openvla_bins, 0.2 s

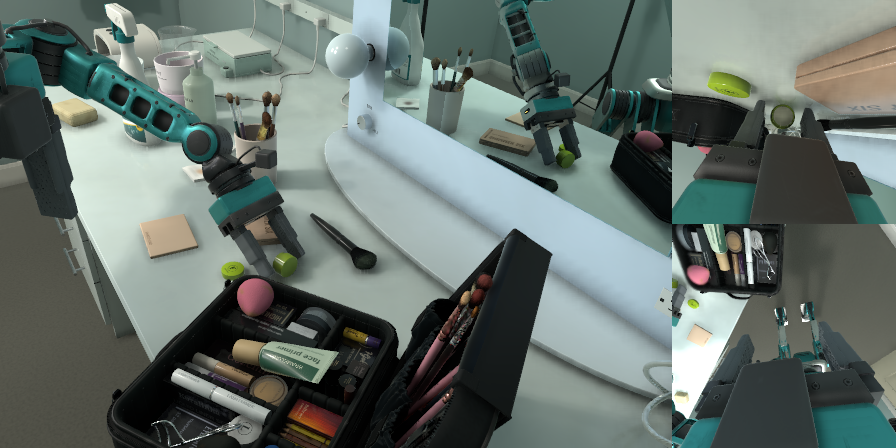R -234 12 394, -3 82 57, -20 55 -81, 94. L -84 55 825, 53 85 -2, 67 -41 63, 53. Camera 537, 3 -82 -57

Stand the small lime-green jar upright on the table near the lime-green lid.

128 128 128 128 128 128 255 128 128 128 128 128 128 143
